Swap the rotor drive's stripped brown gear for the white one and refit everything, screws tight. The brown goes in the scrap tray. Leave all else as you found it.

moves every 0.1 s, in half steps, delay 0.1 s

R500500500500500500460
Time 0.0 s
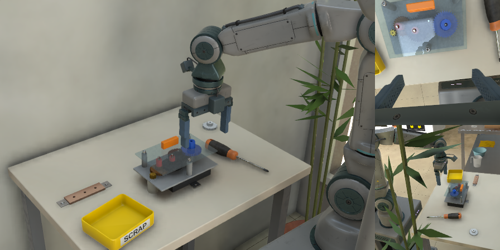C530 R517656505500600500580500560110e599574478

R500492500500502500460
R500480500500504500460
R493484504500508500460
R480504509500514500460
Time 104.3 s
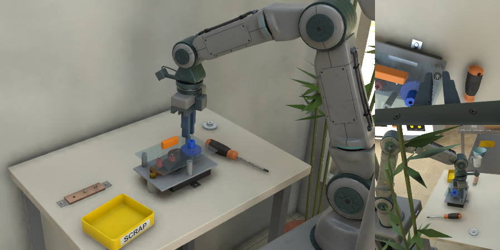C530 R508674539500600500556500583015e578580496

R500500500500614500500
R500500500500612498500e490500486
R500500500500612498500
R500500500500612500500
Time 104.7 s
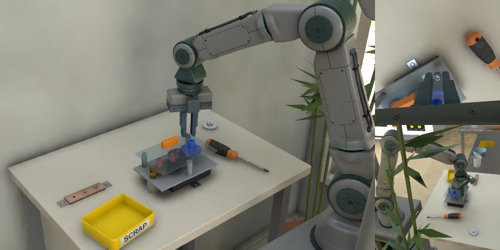C530 R508674539500600500599500514015e576580494

R500500502500614500500
R500500500500614500500
R500500498500612498500
R500500500500612498500
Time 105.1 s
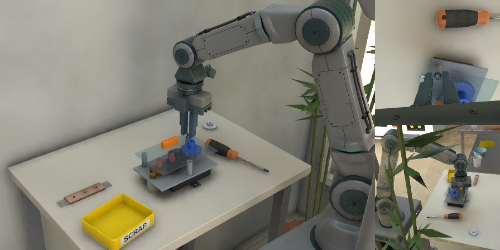C530 R508674539500600500577500436015e575580492

R500500502500612500500
R500500500500612500500
R500500498500606500500
R500500500500566498500
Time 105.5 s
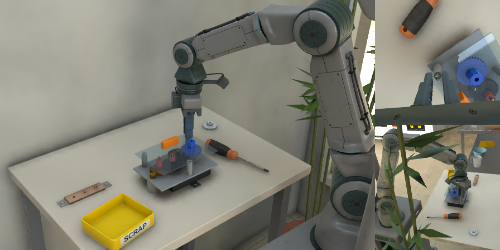C530 R508674539500600500505500400015e574580490

R500500500500524500500
R500500500500504500500
hold
R500500502500492500485
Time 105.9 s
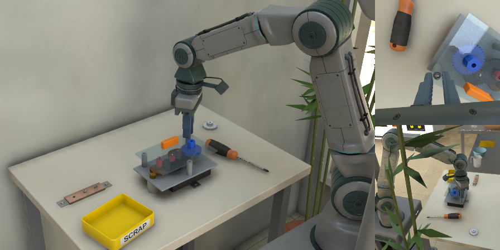C530 R508674539500600500475500403015e573580489

R500500502500454500500
R500500500500412500500
R500500500500390502500
R500500500500388502500
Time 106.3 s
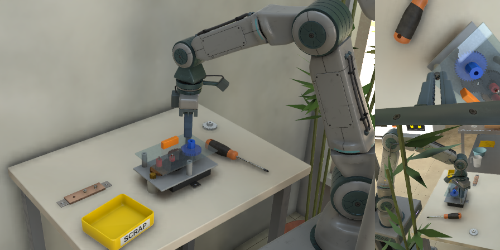C530 R508674539500600500507500400008e573580490

R500500500500388502500
R500500500500388500500
R500500502500386500500
R500498502500386502500
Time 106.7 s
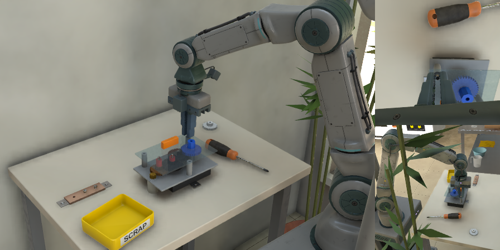C530 R508674539500600500579500438008e575580492

R500498502500388502500
R500500502500388502500
R500500502500388500500
R500500500500388500500
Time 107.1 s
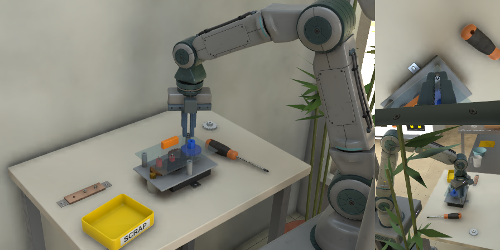C530 R508674539500600500599500517008e576580494

R500500500500386502500
R500500500500386502500
R500500500500388502500
R500500500500388500500
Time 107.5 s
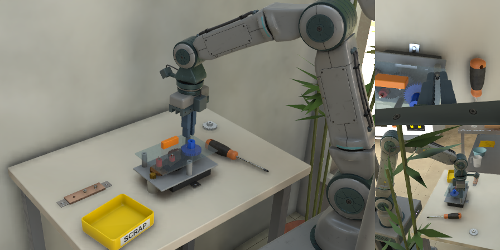C530 R508674539500600500554500584008e578580496

R500500500500386500500
R500500500500386500500
R500500500500388500500
R500500500500388500500
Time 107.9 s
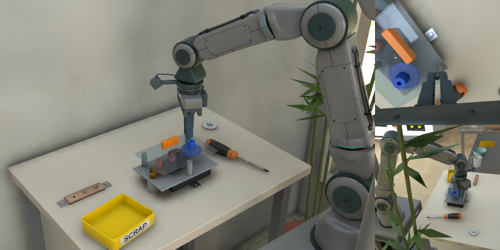C530 R508674539500600500474500596008e579580497

R500500500500388502500
R500500500499388502500
R500500498500386500500
R500500498500386500500
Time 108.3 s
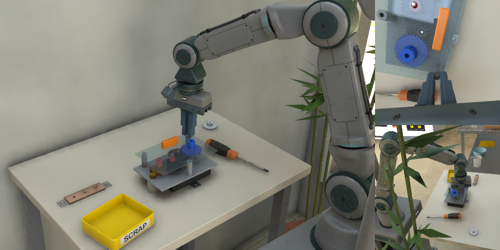C530 R508674539500600500411500546008e580580499

R500500498500388500500
R501500498498388500500
R502500500498388500500
R502500500500402500510
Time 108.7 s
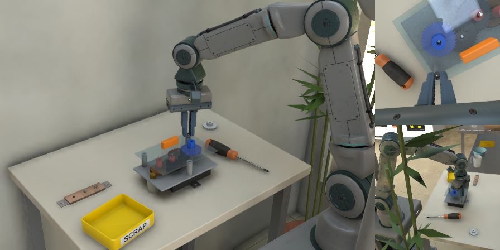C530 R508674539500600500406500465008e581580501

R502500500500480500507
R502500500500562498500
R500500500500604500500
R500500498500614500500
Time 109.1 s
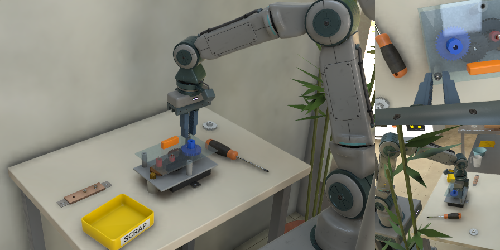C530 R508674539500600500414500449015e581580502

R500500498500614500500
R500500500500612500500
R500500502500612500500
R500498500500614500500
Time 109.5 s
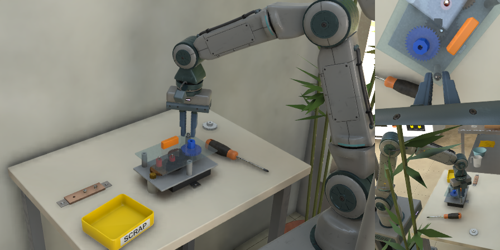C530 R508674539500600500404500529015e580580500

R500500500500614500500
R500500500500612500500
R500500500500612498500
R500498500500612498500
